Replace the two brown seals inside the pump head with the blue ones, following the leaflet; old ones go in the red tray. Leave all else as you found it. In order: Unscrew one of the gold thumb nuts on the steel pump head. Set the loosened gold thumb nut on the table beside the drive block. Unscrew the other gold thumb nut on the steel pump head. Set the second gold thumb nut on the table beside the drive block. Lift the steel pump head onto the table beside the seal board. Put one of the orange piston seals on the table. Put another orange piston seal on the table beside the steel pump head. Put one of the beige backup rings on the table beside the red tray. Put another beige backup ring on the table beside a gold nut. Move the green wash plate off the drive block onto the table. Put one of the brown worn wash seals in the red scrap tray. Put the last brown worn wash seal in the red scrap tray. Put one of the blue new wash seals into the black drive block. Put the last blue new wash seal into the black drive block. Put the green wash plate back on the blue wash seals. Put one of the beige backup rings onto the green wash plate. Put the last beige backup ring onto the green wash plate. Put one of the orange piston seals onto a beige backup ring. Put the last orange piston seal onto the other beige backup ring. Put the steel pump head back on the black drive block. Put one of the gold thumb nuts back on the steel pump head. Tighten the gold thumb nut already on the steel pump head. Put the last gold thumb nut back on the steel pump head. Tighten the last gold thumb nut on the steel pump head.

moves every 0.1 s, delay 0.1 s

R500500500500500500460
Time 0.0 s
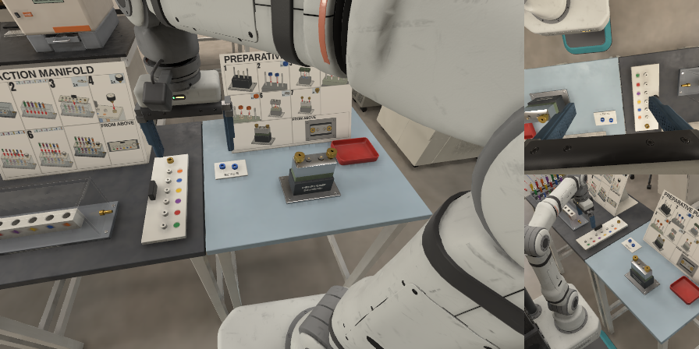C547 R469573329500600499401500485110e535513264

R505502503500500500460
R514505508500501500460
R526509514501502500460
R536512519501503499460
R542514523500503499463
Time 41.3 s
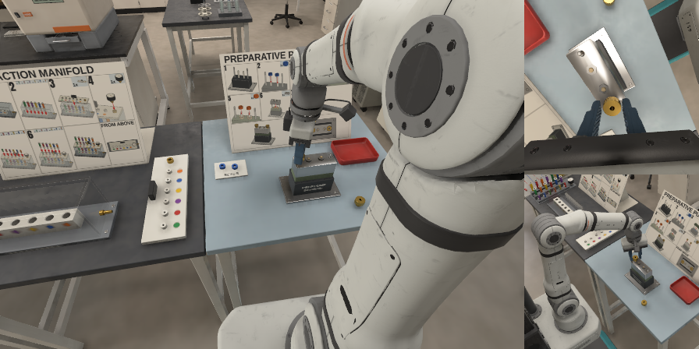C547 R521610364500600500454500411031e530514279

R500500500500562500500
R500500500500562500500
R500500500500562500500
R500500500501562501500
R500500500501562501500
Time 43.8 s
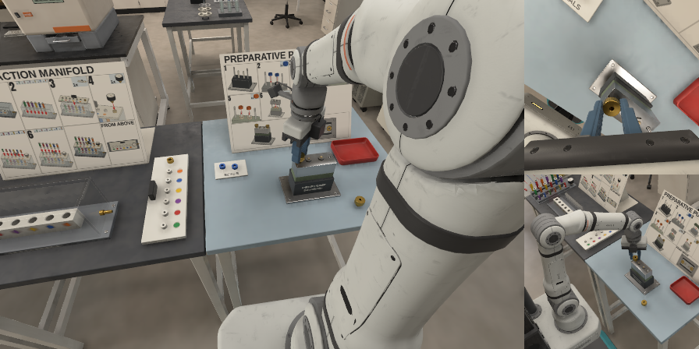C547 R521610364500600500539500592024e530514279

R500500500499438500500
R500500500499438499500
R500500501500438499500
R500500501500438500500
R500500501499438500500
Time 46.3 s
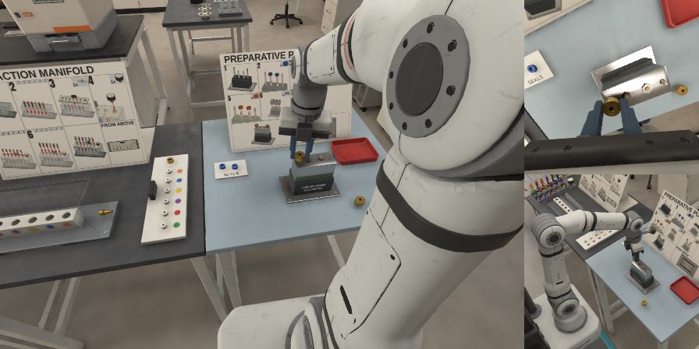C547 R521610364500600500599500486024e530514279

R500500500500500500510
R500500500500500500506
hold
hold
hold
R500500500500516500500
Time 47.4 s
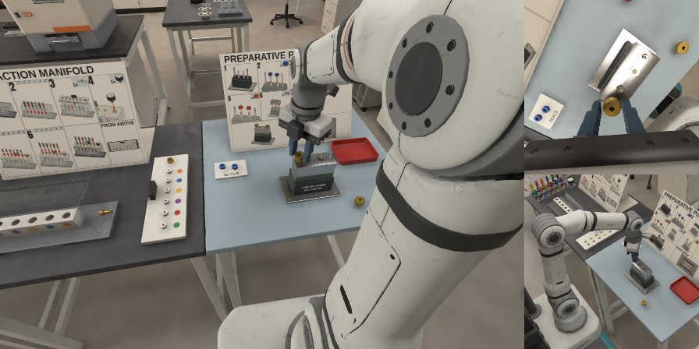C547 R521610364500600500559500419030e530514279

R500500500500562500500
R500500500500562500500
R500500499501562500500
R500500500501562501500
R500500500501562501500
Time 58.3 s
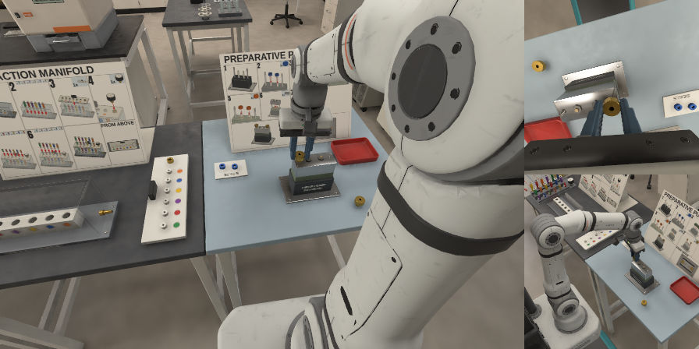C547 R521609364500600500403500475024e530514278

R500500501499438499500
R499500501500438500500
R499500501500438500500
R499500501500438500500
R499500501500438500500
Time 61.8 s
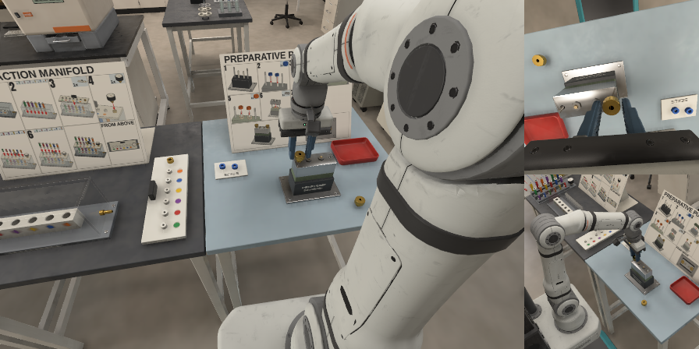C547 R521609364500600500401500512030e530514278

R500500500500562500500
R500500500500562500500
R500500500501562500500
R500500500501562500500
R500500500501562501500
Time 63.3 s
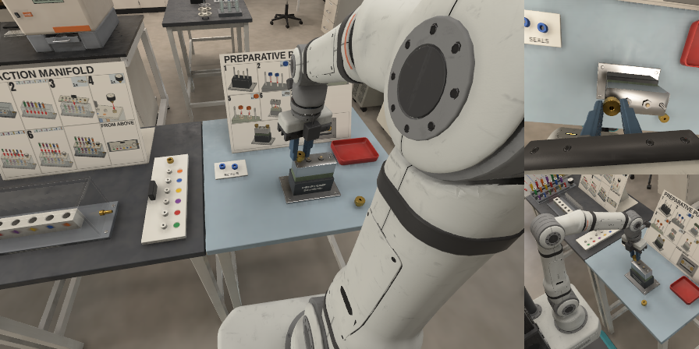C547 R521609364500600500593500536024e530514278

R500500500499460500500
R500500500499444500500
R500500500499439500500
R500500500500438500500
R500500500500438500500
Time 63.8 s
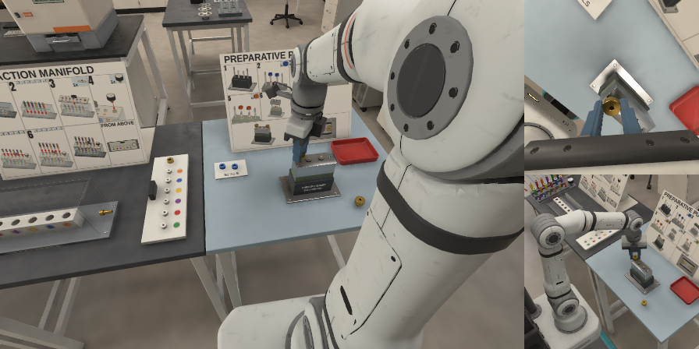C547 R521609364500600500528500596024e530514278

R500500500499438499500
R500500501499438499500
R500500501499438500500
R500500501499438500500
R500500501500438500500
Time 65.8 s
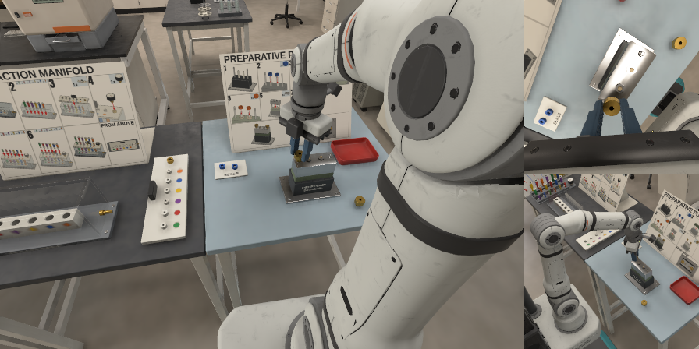C547 R521609364500600500585500447024e530514278

R500499500500454500500
R500500500500478500500
hold
R500500500500499500500
hold
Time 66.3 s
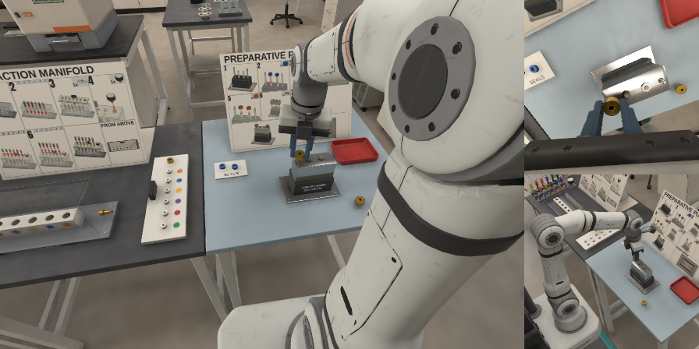C547 R521609364500600500599500486024e530514278

R500499500
R500492500500503500500
R499482499500507500504
R496480493500513500500
R491486485500519500500
R485503478500526500500
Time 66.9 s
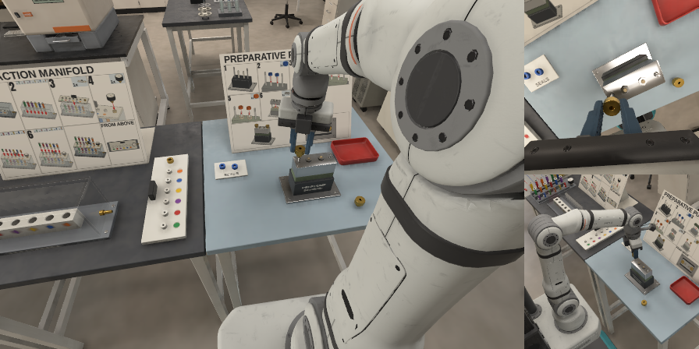C547 R520602362500600501596500473024e531513273

R481523472500534500500
R480539470500539500500
R481545471500541501500
R483548475500541501500
R485550479500541501500
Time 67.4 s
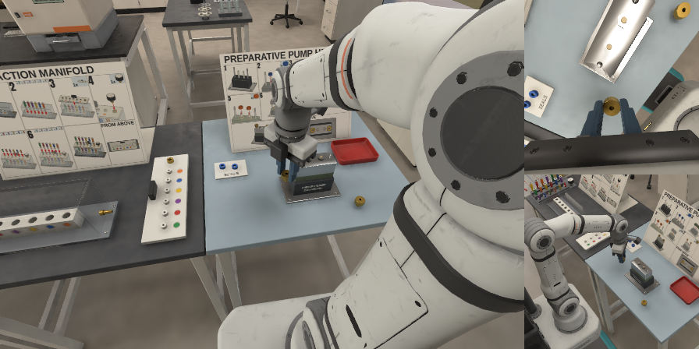C547 R511618348500600500561500421024e531513270

R489545484500535501500
R494537490500526501500
R498525496500515500500
R500516499500506500500
R500508500
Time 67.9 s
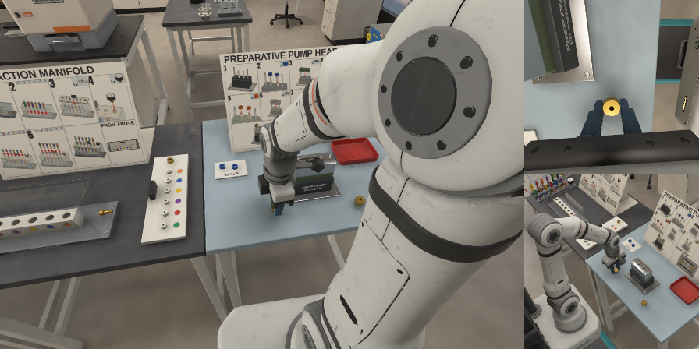C547 R507637342500600500518500402024e528514279

hold
hold
R500500500
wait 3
R500500500500500500511
hold
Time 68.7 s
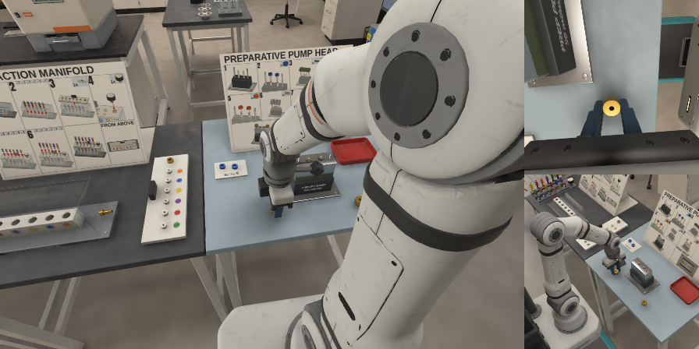C547 R507638342500600500518500402024e527514279

hold
hold
R500499500
R500491500
R501481500500500500520
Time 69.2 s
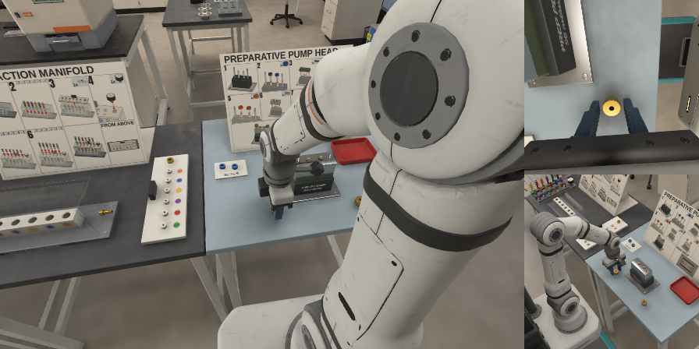C547 R507637342500600500518500402035e528514278

R503467502
R506457506
R511453511
R517454516
R523459521
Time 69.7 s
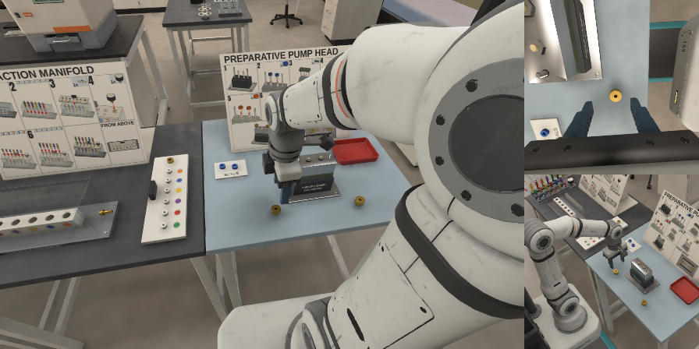C547 R511616347500600500518500402055e531513267

R527464526
R532472530
R534480533
R533492531
R528504527
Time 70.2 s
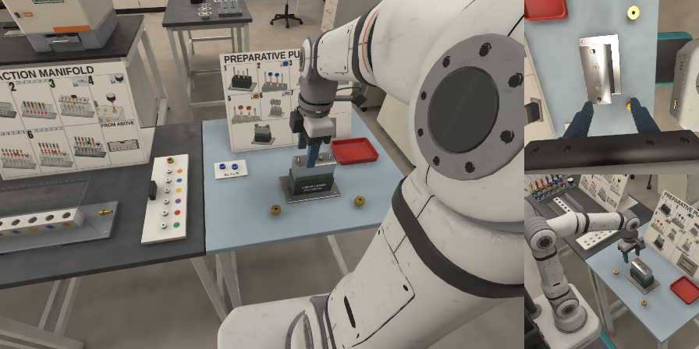C547 R527603362499600500518500402055e531513274

R517519517
R507530507
R501533501
R500529500
R500521500
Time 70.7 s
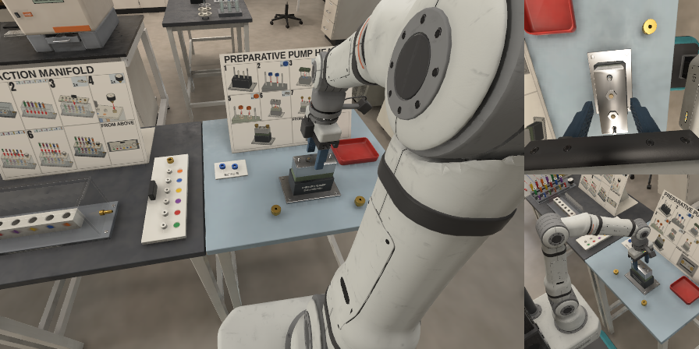C547 R532616366500600500518500402055e531515284

R500513499
R500506499
hold
hold
R500499500500500500460
R500499500500500500460
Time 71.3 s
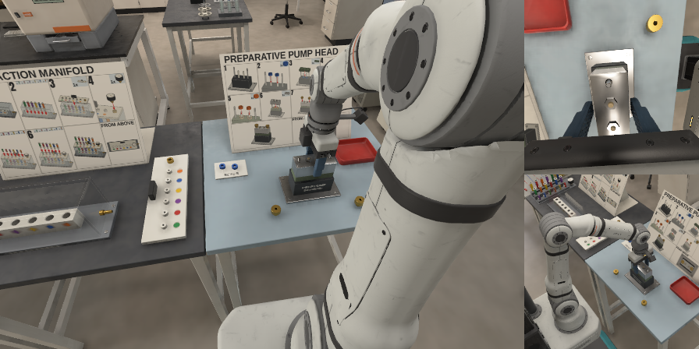C547 R532620366500600500518500402055e531515285

R500500500500500500460
R500500500500500500460
R500500500500500500490
R500500500500500500490
R500500500500500500490
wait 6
R500501500
hold
hold
R500491500
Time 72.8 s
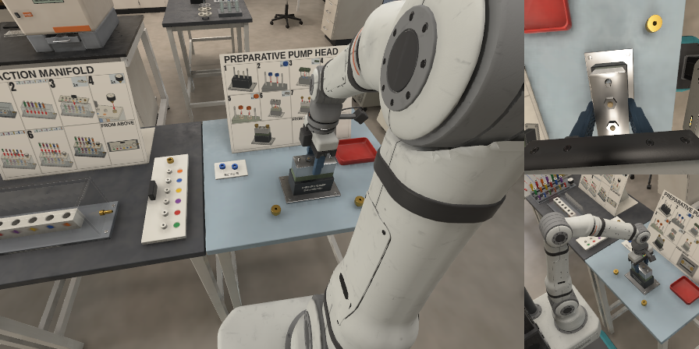C547 R532620366500600500518500402044e531515285

R500481500
R500469501
R500460500
R498461500
R494466499
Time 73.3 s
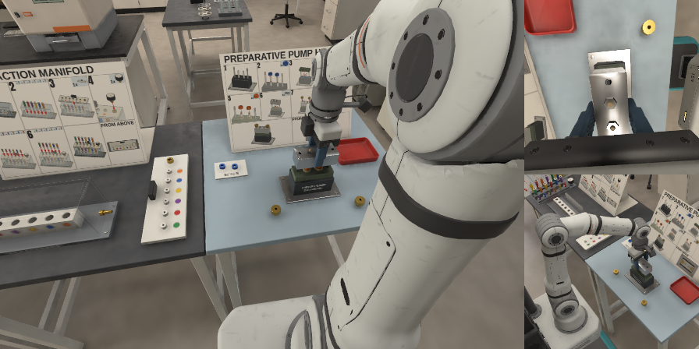C547 R532608366500600500518500402044e531514279

R481477497
R467486495
R455496493
R450503493
R449510492
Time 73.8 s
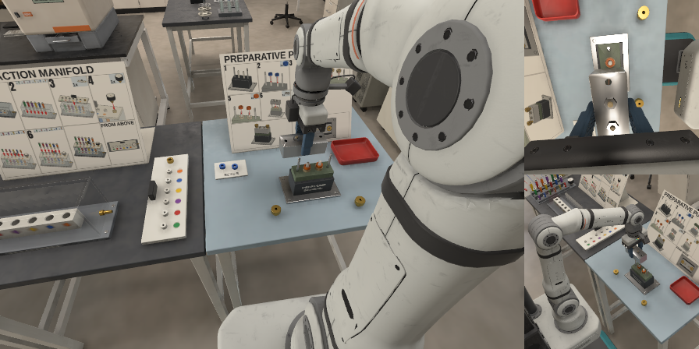C547 R517602363500600500518500402044e530514276

R451515493
R454521492
R456526493
R460531494
R466536494
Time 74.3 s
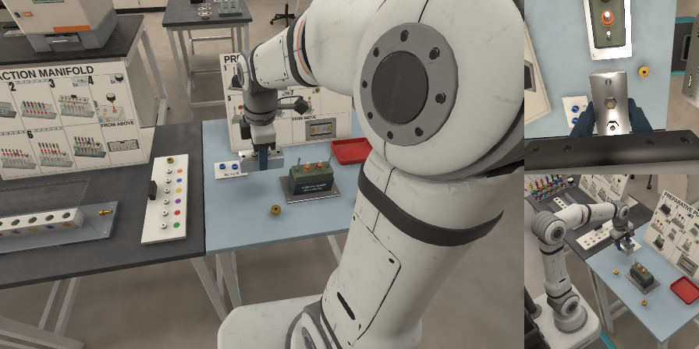C547 R492614360500600500518500402044e524515283

R474541496
R482543497
R490538498
R497528498
R500516499
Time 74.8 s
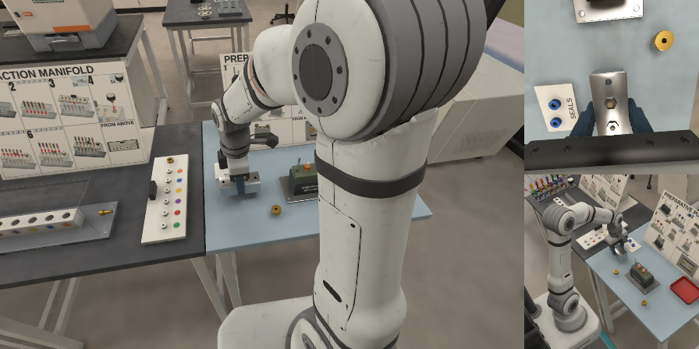C547 R482635358500600500518500402044e517518295

R501508500
R501502500
hold
hold
R500502500501500500512
hold
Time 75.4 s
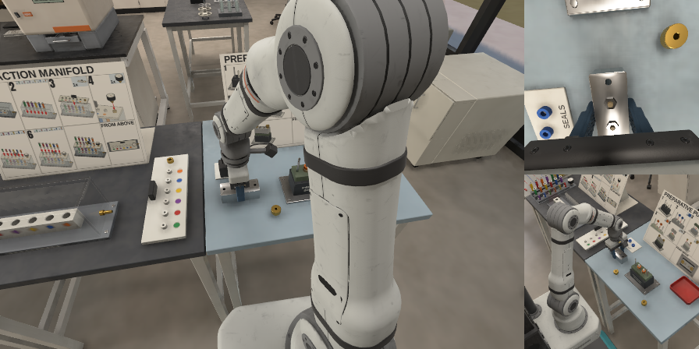C547 R482639358500600500518500402044e516519297

R500502500500500500500
hold
R501494499
R500485499
R500472500
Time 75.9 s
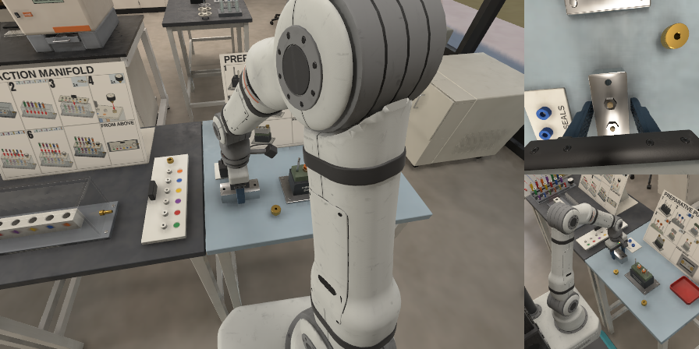C547 R482638358500600500518500402056e516518295

R501460500
R510455501500500500471
R523458503
R535466506
R543474507
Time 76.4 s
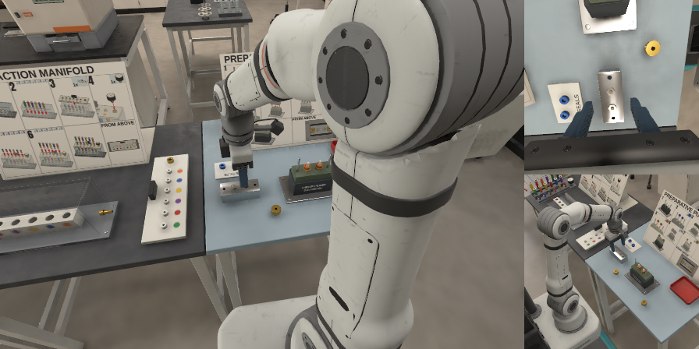C547 R488619359500600500518501402049e524515284

R547481507
R550485507
R551489508
R552491508
R552493508
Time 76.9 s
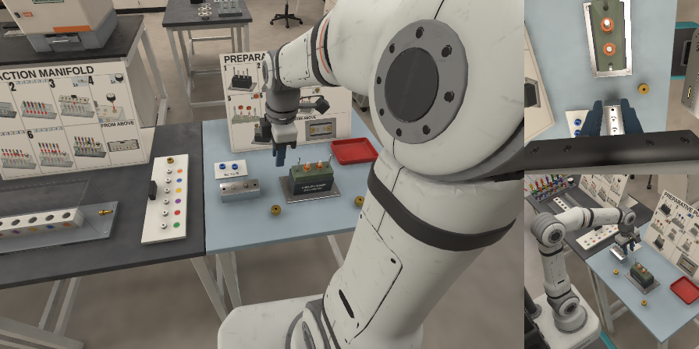C547 R513610363499600500518500402027e530514279

R551495507
R544497506
R533499505
R520500504
R509500502
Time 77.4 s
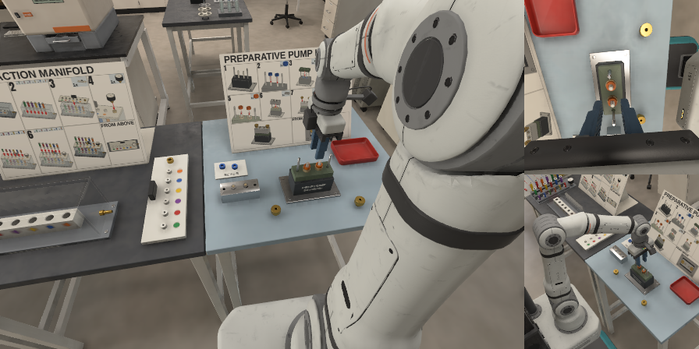C547 R535608366499600500518501402027e532514280

R502500501500500499500
R500500500
hold
R500505500
R500514500
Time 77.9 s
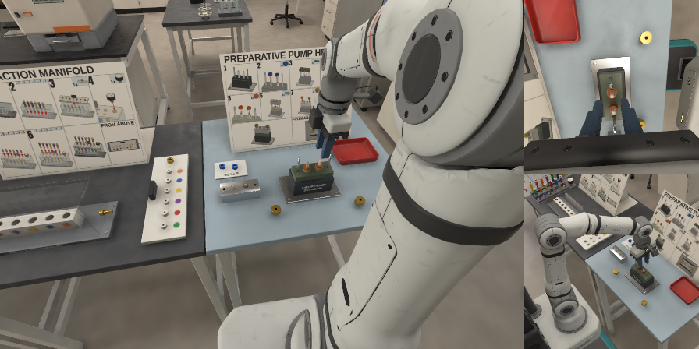C547 R536608367500600500518500402027e532514280

R500522500
R500526500
R500522500
R500515500
R500508499
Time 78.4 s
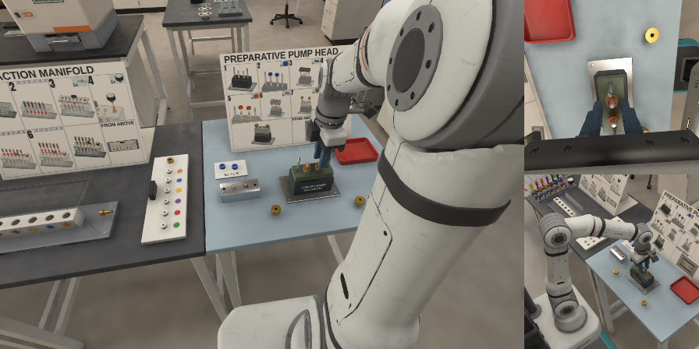C547 R536619367500600500518500402027e532515285

hold
hold
R500500500500500500486
hold
hold
hold
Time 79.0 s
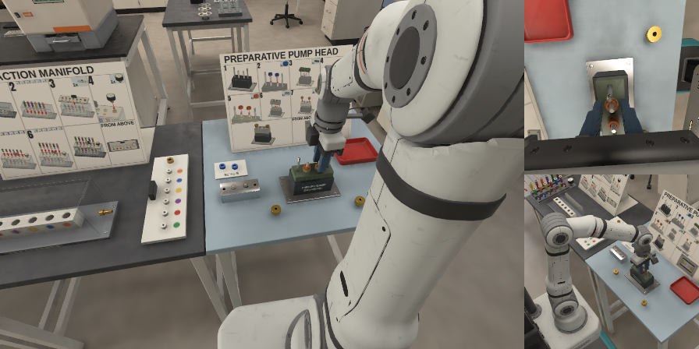C547 R536620367500600500518500402019e532515286

hold
hold
R500499500500500500495
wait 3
R500489500
R500476500
R501465500
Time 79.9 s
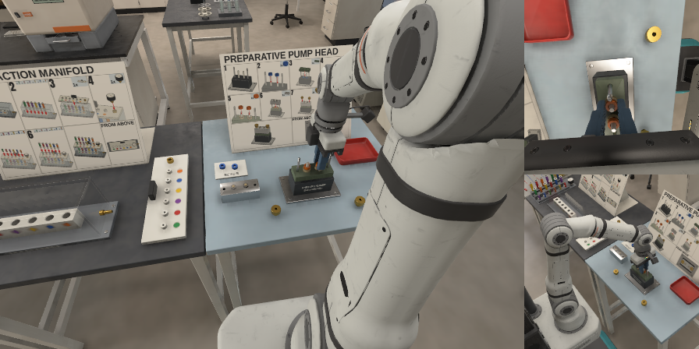C547 R536617367500600500518500402016e532515283

R502464500
R512475499
R523491497
R536510496
R543524496
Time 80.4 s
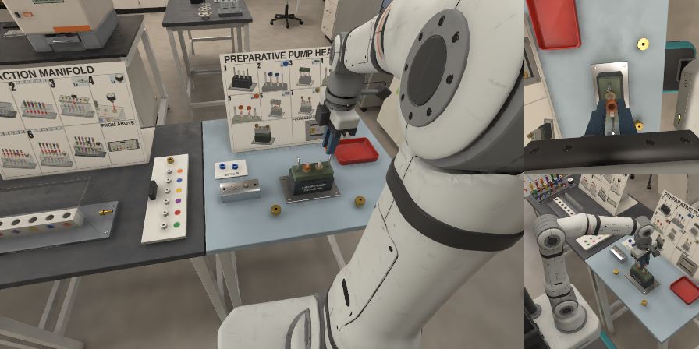C547 R542606366500600500518501402016e533514280

R544535496
R539542496
R528548497
R516552498500500499500
R507549499
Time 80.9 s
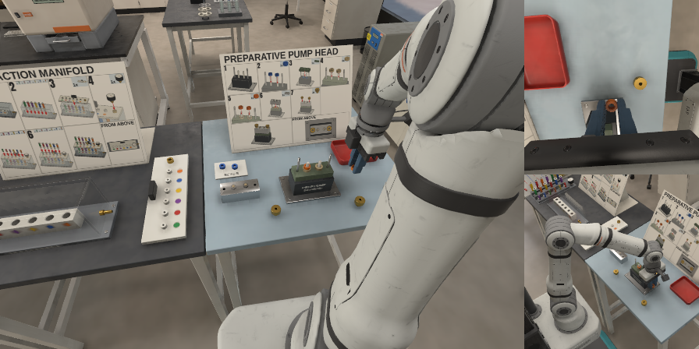C547 R561626365500600500518500402016e539517292

R502541500
R500527500
R500515500
R500506499
hold
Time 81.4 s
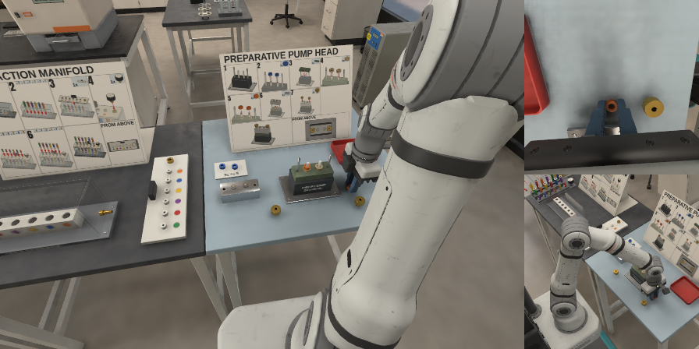C547 R562642364500600500518500402016e542519300

R500501500
hold
R500501500500500500510
hold
hold
hold
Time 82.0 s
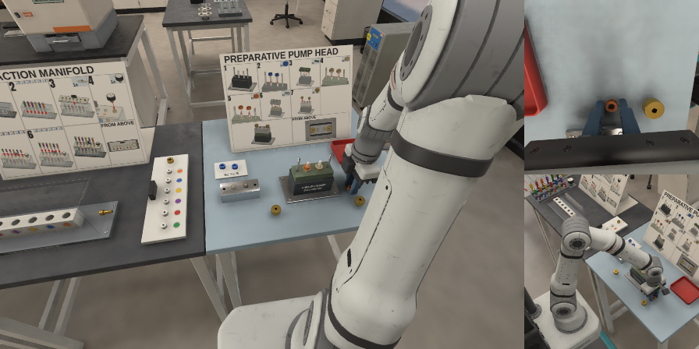C547 R562642364500600500518500402026e542519300

R500498500
R499489500
R499477500
R496463500
R493453500
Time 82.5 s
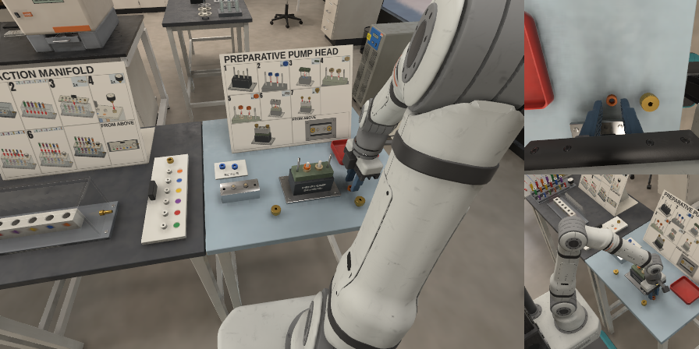C547 R562633364500600500518500402026e540517294

R486449501
R479450501
R471455501
R464461501
R457469501
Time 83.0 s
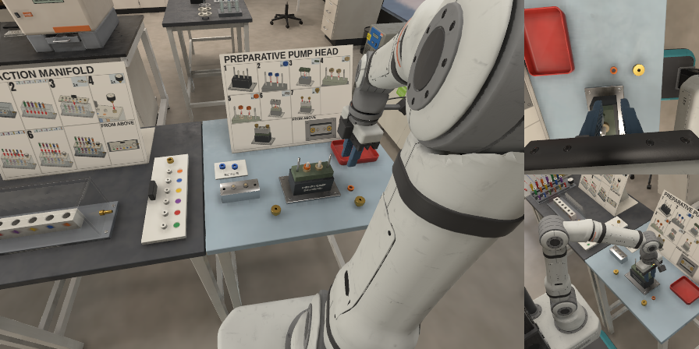C547 R549609365501600501518500402026e534514280

R453478502
R453491502
R458505502
R473519501
R489529501
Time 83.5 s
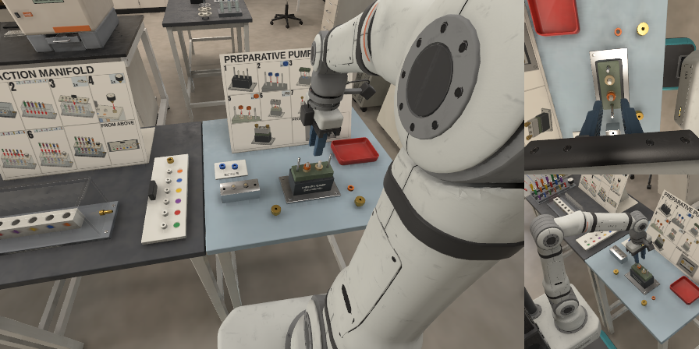C547 R528606365501600500518500402026e531514278

R498533500
R500531500
R500522500
R500513500
R500506499
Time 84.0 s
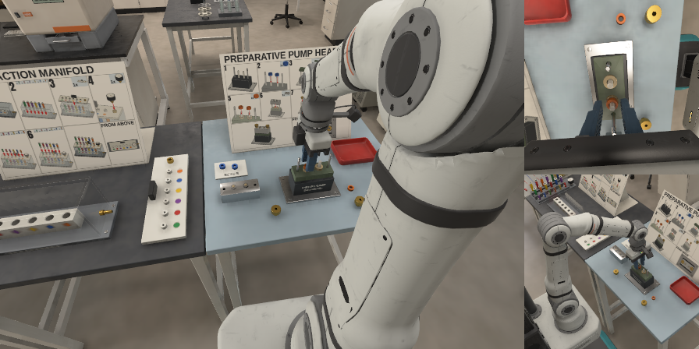C547 R528620365500600500518500402026e531515284

hold
hold
R500499500500500500486
hold
hold
hold
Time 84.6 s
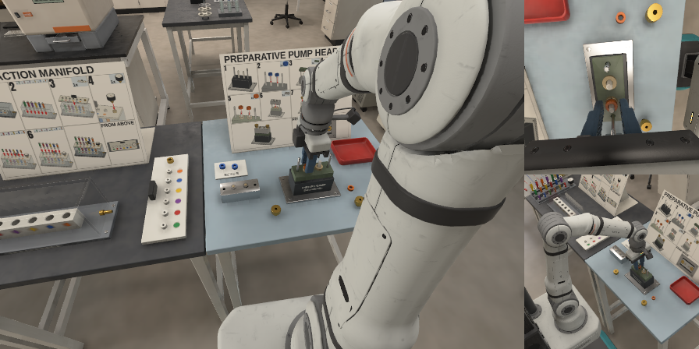C547 R528620365500600500518500402017e531515284

hold
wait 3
R500489500
R500477500
R500466500
R499463499
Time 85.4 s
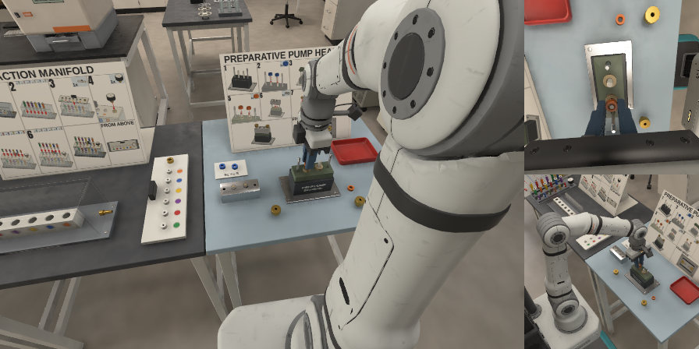C547 R528614365500600500518500402016e531514281

R492471494
R484486487
R474505480
R468519475
R466529473
